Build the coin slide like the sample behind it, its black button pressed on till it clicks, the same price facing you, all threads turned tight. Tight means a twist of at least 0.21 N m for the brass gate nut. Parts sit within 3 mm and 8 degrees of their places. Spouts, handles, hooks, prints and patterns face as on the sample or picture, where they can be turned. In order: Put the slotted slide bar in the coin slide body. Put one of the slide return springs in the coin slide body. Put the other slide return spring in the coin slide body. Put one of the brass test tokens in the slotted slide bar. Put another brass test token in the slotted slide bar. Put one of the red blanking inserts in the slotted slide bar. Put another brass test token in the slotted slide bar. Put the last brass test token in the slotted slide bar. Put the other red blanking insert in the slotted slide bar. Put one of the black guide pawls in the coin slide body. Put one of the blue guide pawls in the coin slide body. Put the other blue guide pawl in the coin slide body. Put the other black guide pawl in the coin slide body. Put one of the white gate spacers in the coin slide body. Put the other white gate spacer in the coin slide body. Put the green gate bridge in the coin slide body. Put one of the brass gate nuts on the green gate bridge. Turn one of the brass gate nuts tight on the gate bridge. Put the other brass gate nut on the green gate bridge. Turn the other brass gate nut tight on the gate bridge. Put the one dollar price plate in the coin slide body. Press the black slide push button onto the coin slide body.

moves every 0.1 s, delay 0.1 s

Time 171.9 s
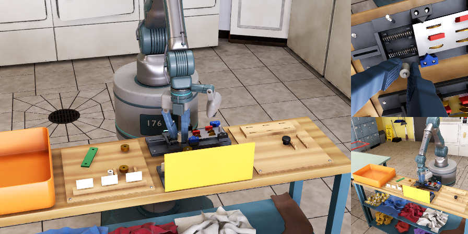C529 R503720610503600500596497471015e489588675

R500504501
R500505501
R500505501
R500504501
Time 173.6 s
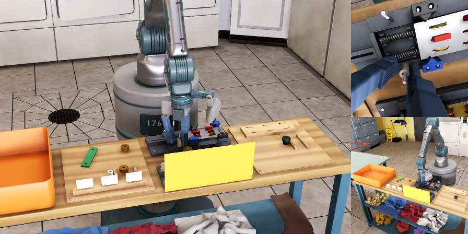C529 R503725610503600500596497471023e490590672

hold
R500498501
R501495500
R501487500
R500478500
R499464500
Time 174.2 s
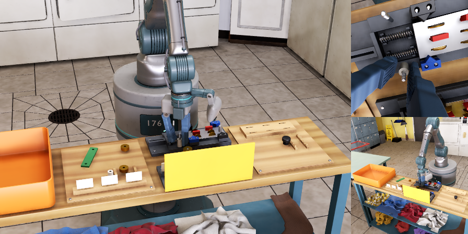C529 R503723610503600500596497471023e490589674

R495455497
R479463486500503500500
R462479474500507500500
R452492467501514501500
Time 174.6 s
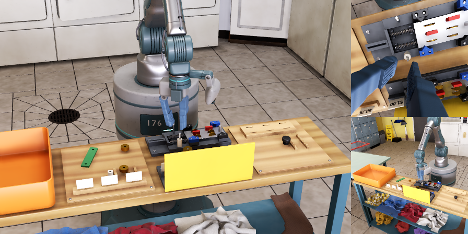C529 R500707607503600499595497470023e487585682

R450496466501520501500
R450498467500524501500
R451499467500526502500
R451501467501527502500
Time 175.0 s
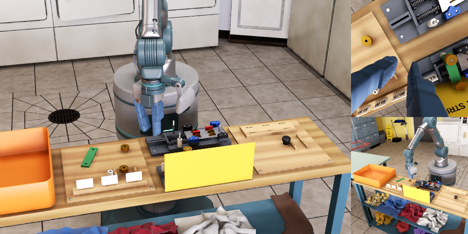C529 R479704592503600500584498445023e480590672

R452503467501527501500
R454509469500523501500
R459516472500518502500
R471523480500511502500
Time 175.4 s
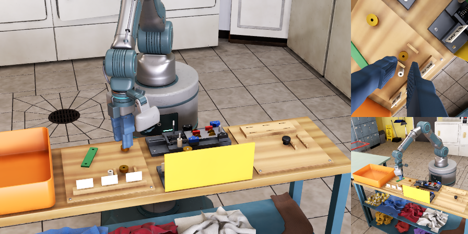C529 R459706576501600501557500418023e471599659

R483526488499505501500
R494521496
R499514500
R501506501
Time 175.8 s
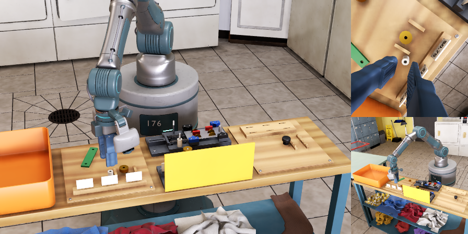C529 R450716570501600501548501412023e467607651

hold
hold
hold
R501499501500501500500
R500504501
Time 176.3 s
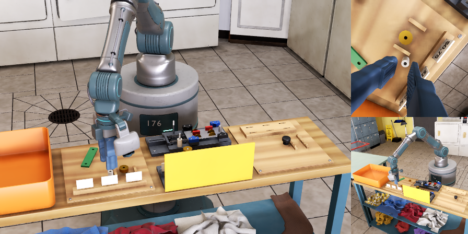C529 R450718570500600501548501412023e466608651

R500512501
R500517501
R501517501
R501513501
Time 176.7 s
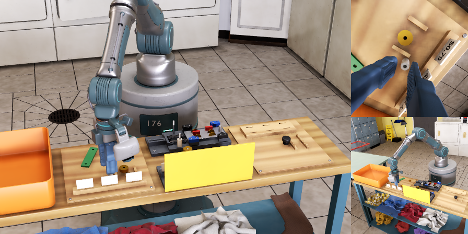C529 R450723570500600501547501412023e466610649

R501509501
R500506502
hold
hold
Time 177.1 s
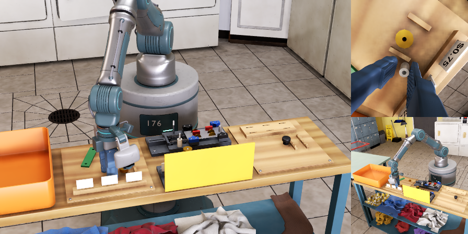C529 R450728570500600501547501412023e466612647

hold
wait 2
R502498501
hold
hold
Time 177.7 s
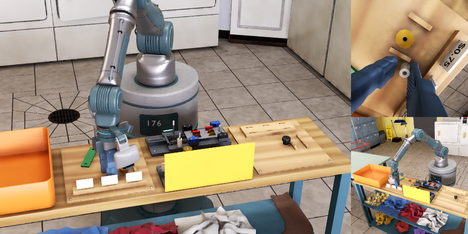C529 R450728570500600501547501412023e466612647

hold
R501498501500500500488
hold
hold
hold
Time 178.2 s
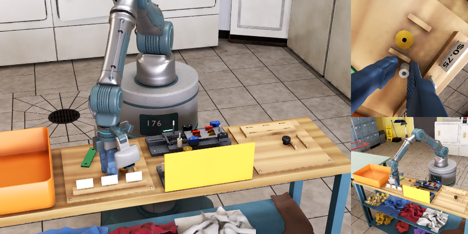C529 R451728570500600501547501412015e466612647

hold
R501499501500500500495
R501499501500500500504
hold
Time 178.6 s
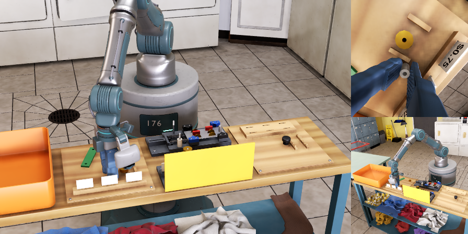C529 R451728570500600501547501412015e466612647

hold
R501489501
R502477503499499500500
R507463509499495500500
R514457518500490500500
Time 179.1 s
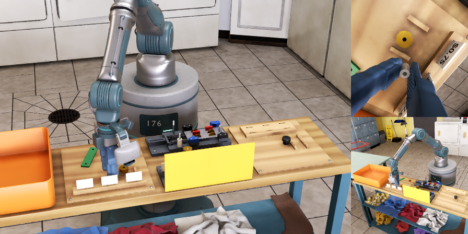C529 R451724570500600501548500412015e466609649

R525462529500482500500
R533475538500474500500
R537487543500468500500
R538495545501465499500
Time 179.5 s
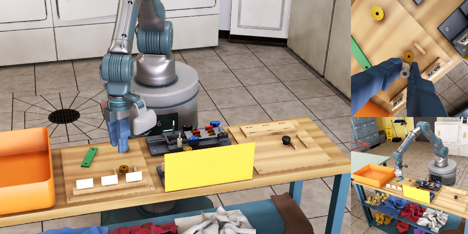C529 R462708584500600499573499432015e474593667

R538499545501464499500
R538499545500464499500
R538499545500464499500
R538499546501465499500
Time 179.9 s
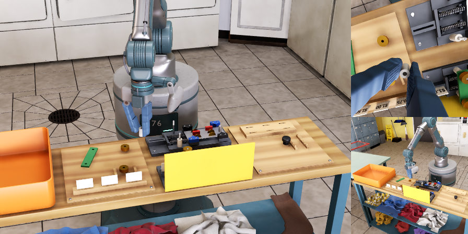C529 R475708602501600499596499473015e478586678

R538500546501471499500
R537501544501478499500
R531503538501486499500
R525505530501493499500
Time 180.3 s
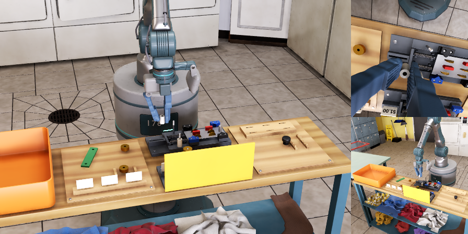C529 R491709622502600500599498516015e483581691

R516506519
R509506511
R503504505
hold
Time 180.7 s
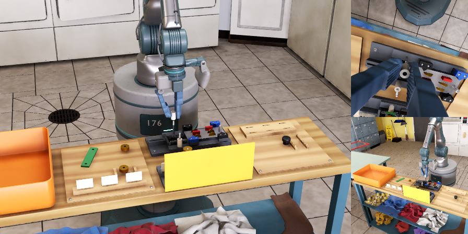C529 R498711631502600501597498523015e485579696

hold
hold
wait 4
R499501500
R499503501
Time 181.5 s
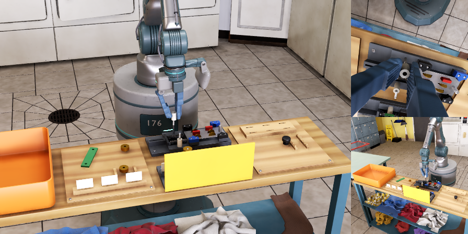C529 R498712631503600501597497522015e485580695

R500504501
R500504501
R500505501
R500505501
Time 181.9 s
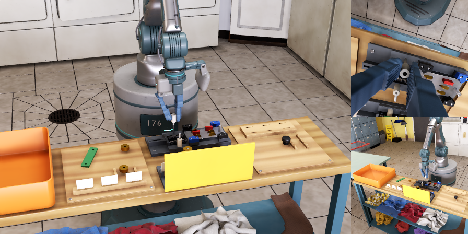C529 R498715631503600501597497522015e486580693

R500504501
R500504501
R500504501
R499504501
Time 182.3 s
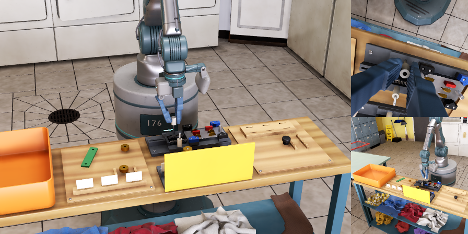C529 R498717631503600501597497522015e486581692

R499504501
R500505501
R500505501
R500504501
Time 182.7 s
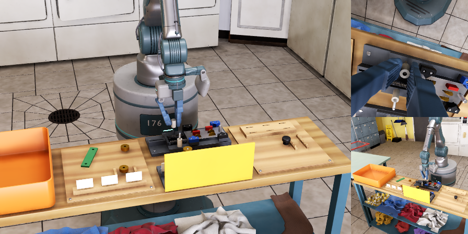C529 R498719631503600501597497522015e486581690

R500504501
R500504501
R500504501500499500500
R500504501
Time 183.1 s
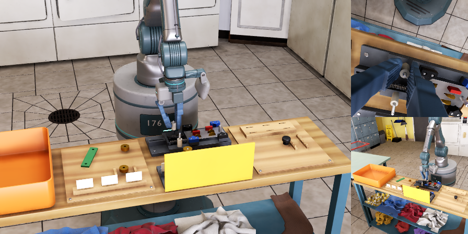C529 R498722631503600501597497523015e487582687

R500504501
R500504501
R500504501
R499505501
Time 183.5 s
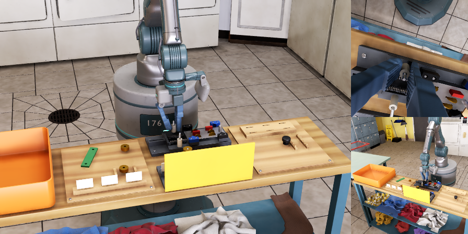C529 R498724631503600501597497523015e487583686

R499503501
R500501501
hold
hold
R500499501500500500510
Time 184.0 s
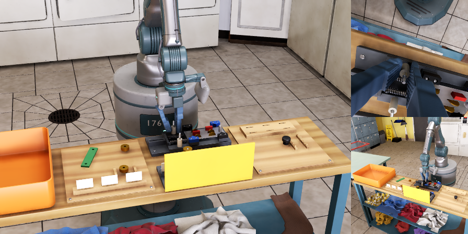C529 R498725631502600501597497523015e487583685

R500499501500500500508
hold
hold
hold
hold
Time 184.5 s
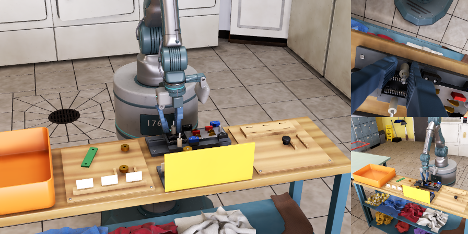C529 R498725631502600501597497523023e487583685

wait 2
R500498501500500500506
R501495501
R501486501
R500476500
R497462499
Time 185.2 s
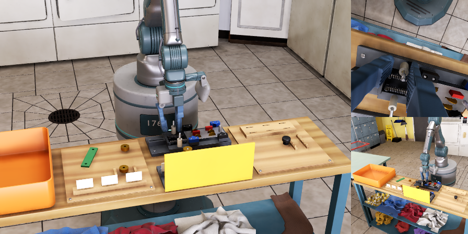C529 R498723631502600501597497523029e487583687

R490454496500501500500
R471464488500502499500
R452481480500504499500
R442493475501507498500
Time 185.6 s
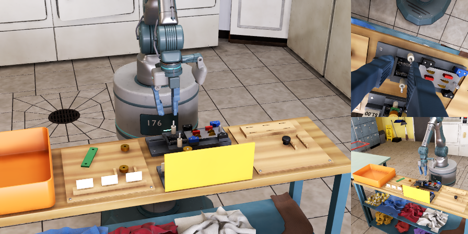C529 R493706629503600501597497522029e483579698

R440497475501510498500
R440499475500512497500
R441500475500512497500
R441501475500512497500
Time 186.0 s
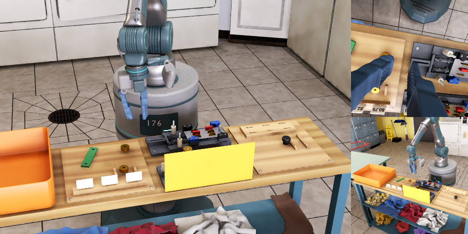C529 R469704616508600501599492509029e475582689

R442503476500513498500
R444509477499511498500
R450518479499509499500
R464527485499506499500
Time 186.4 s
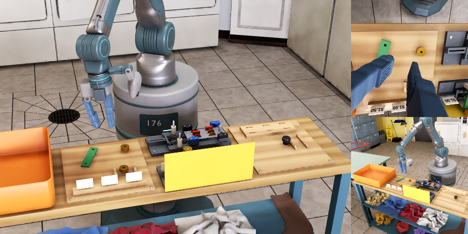C529 R444706604514599500599487491029e463588678

R479531491
R491525497500501501500
R498516500
R500507501
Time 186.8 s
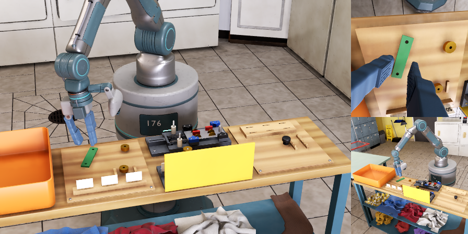C529 R433718599515599499598485486029e455596668

hold
hold
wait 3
R502498501
hold
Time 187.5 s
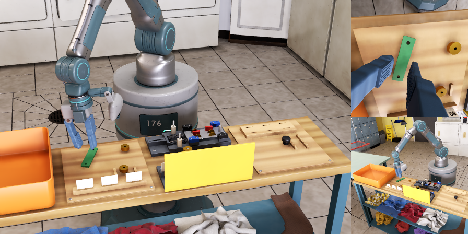C529 R433720599514599499598486486029e455597667

hold
hold
R503508500
R504517500
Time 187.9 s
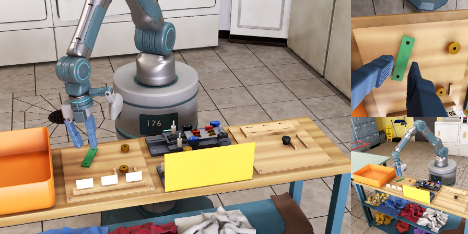C529 R433720599514599499598486486029e455596667

R504519500
R503515501
R501511501499500500500
R500508501499501500500
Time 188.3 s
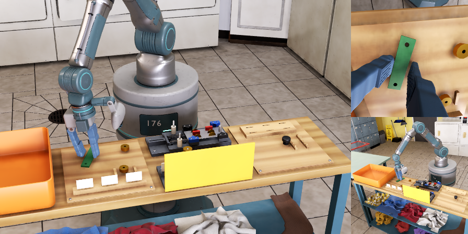C529 R435728599514599499598486486029e454599664

R499503500500507500500
R498500500500513500500
R496499500500518500500
R494499502500521500500
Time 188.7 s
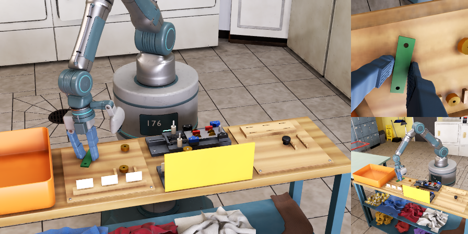C529 R434730598514599497595486473029e453600663

R492499503500523500500
R491499504500523500500
R492499504499523501500
R493499504499523501500
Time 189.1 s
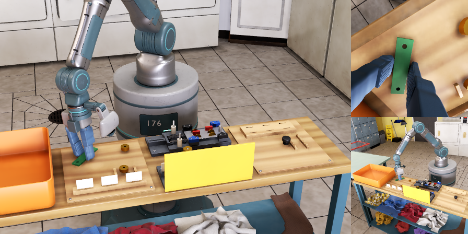C529 R430730599512599493581486442029e452600664

R494499505500523500500
R494499506500523500500
R493499508500523500500
R493499511500522500500
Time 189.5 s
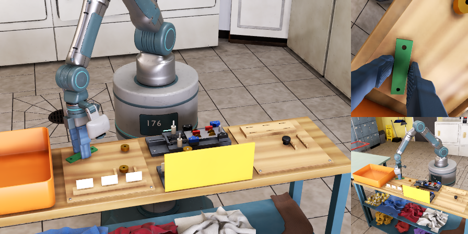C529 R427730601508599489556486418029e452598667

R494499512500522500500
R495499513500521500500
R496499514500515500500
R497499514500508500500
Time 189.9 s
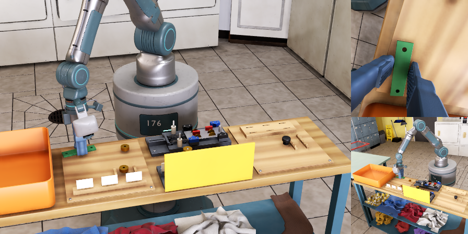C529 R424730606505599487527486405028e451596670

R498499512500503500500
R499499508
R500499504496500500500
R501498501493500499500
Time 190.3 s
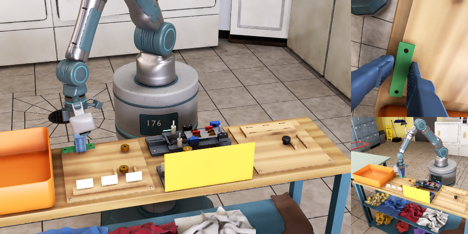C529 R423730610504599486523485404029e451595672

R501498501492500498500
R500499501492500499500
R500499501494500500500
R500498501498500500500
